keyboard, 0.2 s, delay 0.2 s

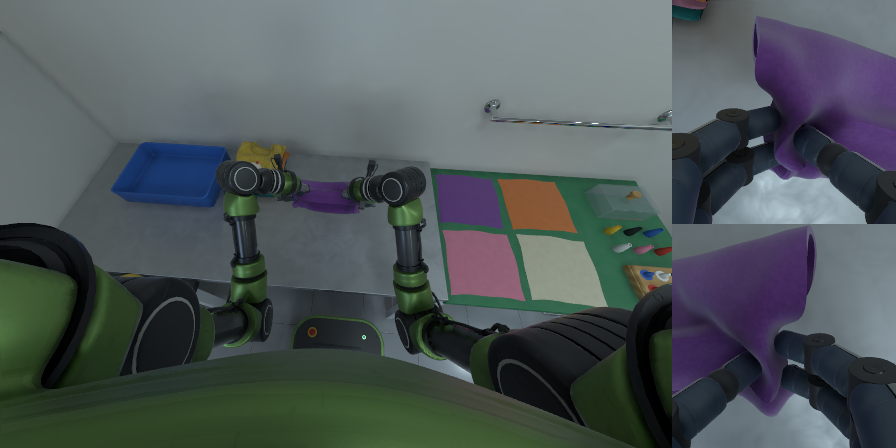R 76 599 400, 2 92 39, 98 5 -17, 8, tips 0 -21 145, 12 3 147, -12 4 146. L -129 598 421, 7 92 39, 99 -12 11, 5, tips 0 14 145, 12 -10 146, -12 -6 146. Base. Head 5 62. Camera 784, 0 88 47, 100 0 0

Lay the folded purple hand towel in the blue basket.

R> a14 r11 w7 i1 e1 x7 L> a14 r11 w11 i1 x5
